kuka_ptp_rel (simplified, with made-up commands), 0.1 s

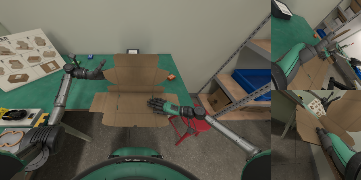R joints -6 52 -21 106 108 -37 -80, 371 -156 746, 18 39 -90, 38 82 43, 30, tips 54 104 75, 27 144 96, 4 154 101, -18 145 97, -40 122 85. L joints 30 20 -1 78 95 -99 12, 462 135 947, -63 -75 -20, -77 61 17, 37, tips 112 -55 59, 21 -106 124, 1 -108 125, -12 -107 122, -29 -104 102. Torso joints 262. Base. Head 0 46. Camera 122 1 1309, 62 0 -79, 0 -100 0

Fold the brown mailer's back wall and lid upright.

R: GRIP(15.1)
L: GRIP(34.8)
L: SET_middle({middle_x 2.2, middle_y 1.0, middle_z -1.0})
